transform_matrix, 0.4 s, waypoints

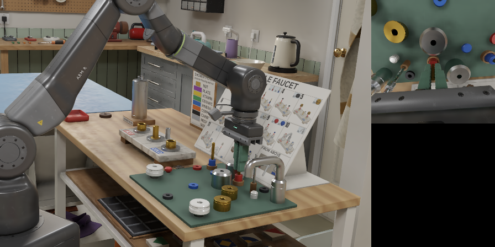R 539 -331 59, 0 0 -100, 46 89 0, 7. Base. Camera -631 -896 495, 82 52 -25, 55 -84 6
matrix: -0.887 0.462 -0.003 0.539 0.462 0.887 0.000 -0.331 0.003 -0.001 -1.000 0.059; gripper: 0.007
base: 0.000 0.000 0.000

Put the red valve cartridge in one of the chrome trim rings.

matrix: -0.887 0.462 -0.003 0.542 0.462 0.887 -0.001 -0.320 0.002 -0.002 -1.000 0.108; gripper: 0.000
